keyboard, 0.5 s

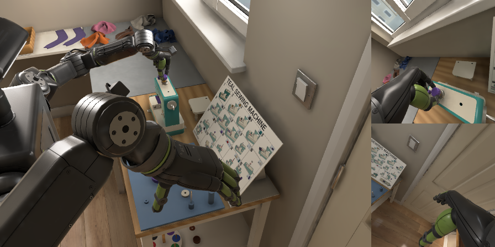R 7 419 313, 0 100 0, 96 0 29, 96, tips 15 -12 123, 21 106 124, 4 106 125, -13 107 122, -28 104 102. L -97 683 1126, -1 100 0, -40 0 -91, 9, tips 15 -29 124, 15 -63 125, 7 -44 71, -10 -40 63, -21 -39 57. Base. Camera 930, -1 64 77, 100 1 0

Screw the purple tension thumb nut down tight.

R> a1 L> d1 f1 s1 e39 x9 index 0 1 0 middle 0 0 -4 ring 0 0 -4 little 0 0 -3
